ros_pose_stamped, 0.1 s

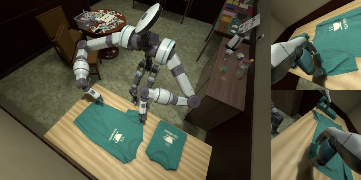R 589 -248 860, 0 -1 -100, 1 100 -1, 80, tips 22 7 153, 30 108 154, 6 108 154. L 504 220 872, 0 1 -100, -85 -53 -1, 81, tips 21 -7 154, 30 -108 154, 6 -108 155. Base. Camera 985 370 2012, -51 -24 -83, -49 87 5
right_pose: {position: {x: 0.5888, y: -0.2478, z: 0.8597}, orientation: {x: 0.006, y: 1.000, z: -0.006, w: 0.001}}
right_gripper: {position: 0.0802}
right_thumb: {thumb_x: 0.0216, thumb_y: 0.0075, thumb_z: 0.1527}
right_index: {index_x: 0.0299, index_y: 0.1082, index_z: 0.1543}
right_middle: {middle_x: 0.0060, middle_y: 0.1080, middle_z: 0.1544}
left_pose: {position: {x: 0.5042, y: 0.2198, z: 0.8720}, orientation: {x: -0.876, y: 0.483, z: 0.001, w: 0.005}}
left_gripper: {position: 0.0807}
left_thumb: {thumb_x: 0.0208, thumb_y: -0.0072, thumb_z: 0.1537}
left_index: {index_x: 0.0302, index_y: -0.1083, index_z: 0.1543}
left_middle: {middle_x: 0.0060, middle_y: -0.1083, middle_z: 0.1547}
base: {forward: 0.0000, left: 0.0000, turn_left: 0.000}

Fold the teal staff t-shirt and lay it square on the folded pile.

right_pose: {position: {x: 0.5888, y: -0.2478, z: 0.8594}, orientation: {x: 0.006, y: 1.000, z: -0.006, w: 0.001}}
right_gripper: {position: 0.0723}
right_thumb: {thumb_x: 0.0216, thumb_y: 0.0140, thumb_z: 0.1527}
right_index: {index_x: 0.0299, index_y: 0.1032, index_z: 0.1543}
right_middle: {middle_x: 0.0060, middle_y: 0.1040, middle_z: 0.1544}
left_pose: {position: {x: 0.5041, y: 0.2193, z: 0.8700}, orientation: {x: -0.876, y: 0.483, z: 0.001, w: 0.005}}
left_gripper: {position: 0.0774}
left_thumb: {thumb_x: 0.0214, thumb_y: -0.0088, thumb_z: 0.1537}
left_index: {index_x: 0.0302, index_y: -0.1038, index_z: 0.1553}
left_middle: {middle_x: 0.0060, middle_y: -0.1048, middle_z: 0.1547}
base: {forward: 0.0000, left: 0.0002, turn_left: 0.000}
